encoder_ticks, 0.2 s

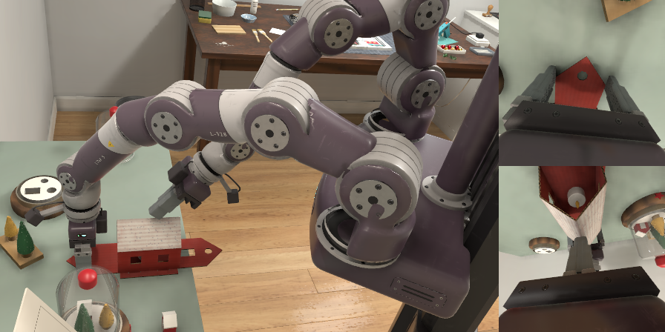R joints -38 19 74 65 4 -19 -2, 447 106 131, 52 38 -76, -59 81 0, 0. L joints 0 75 21 45 0 39 -144, 566 192 12, 1 0 -100, 59 -81 0, 86. Torso joints 809. Base. Camera 77 770 800, 23 -79 -57, -92 -37 15
1617,2268,2885,2792,2089,1834,2025,0,2050,2896,2289,2564,2044,2487,409,86,809,0,0,2048

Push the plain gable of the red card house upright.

1616,2278,2884,2784,2090,1832,2026,0,2050,2873,2297,2582,2047,2487,406,76,809,0,0,2048
